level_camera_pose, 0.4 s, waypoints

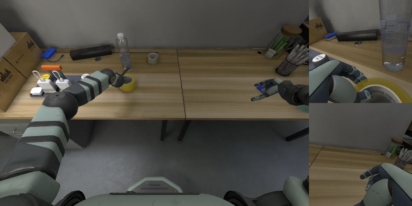R 401 439 348, -50 82 28, 50 1 86, 48, tips 12 -2 105, 12 81 105, 5 37 62, -9 34 55. L -201 628 603, 30 82 49, 86 -1 -52, 13, tips 13 -28 103, 19 -53 104, 5 -54 104, -8 -34 53. Base. Head 0 56. Camera 1423, 0 83 56, 100 0 0
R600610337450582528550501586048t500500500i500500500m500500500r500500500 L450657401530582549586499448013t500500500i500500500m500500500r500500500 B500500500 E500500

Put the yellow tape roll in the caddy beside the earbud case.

Rm500499499 L450655401530582549586499448000t502481492i499510497m499510496r500500498 E500499
